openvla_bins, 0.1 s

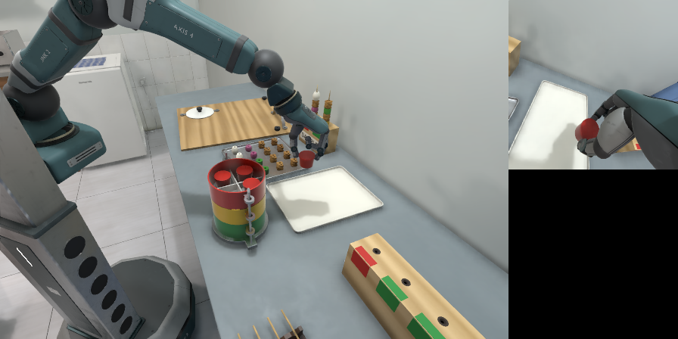R 134 -39 669, -2 80 61, 98 12 -13, 22, tips 15 21 124, 15 72 125, 6 43 69. Base. Camera 1382, -2 -81 -58

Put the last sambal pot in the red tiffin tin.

114 125 117 129 132 129 19 128 128 128 128 128 128 128 128 128 128 128 128
